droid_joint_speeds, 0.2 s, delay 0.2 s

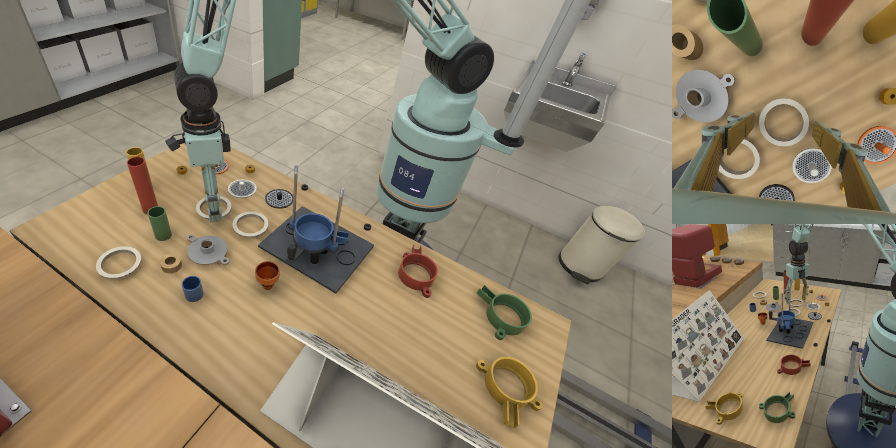R joints 36 48 114 0 18 3, 597 -406 33, 0 0 -100, -63 -77 0, 115. Torso joints 155. Base. Camera 1131 256 774, -64 -32 -70, -54 83 11

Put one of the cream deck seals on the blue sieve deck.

[0.00, 0.00, 0.00, 0.00, 0.00, 0.00, 0.35, 0.000, 0.000, 0.000, 0.00]
